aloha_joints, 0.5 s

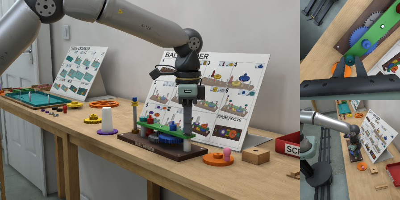R joints 49 42 32 76 -22 68 -154, 566 -306 79, 0 0 -100, 67 74 0, 25. Torso joints 391. Base. Camera -102 -1028 328, 59 79 -17, 80 -60 -1
[0.860, 0.726, 0.553, 1.330, -0.385, 1.188, -2.686, 0.22, 0.391, 0.000, 0.000, 0.000]

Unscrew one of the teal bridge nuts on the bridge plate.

[0.728, 0.687, 0.328, 1.329, -0.225, 1.161, -1.792, 0.36, 0.391, 0.000, 0.000, 0.000]
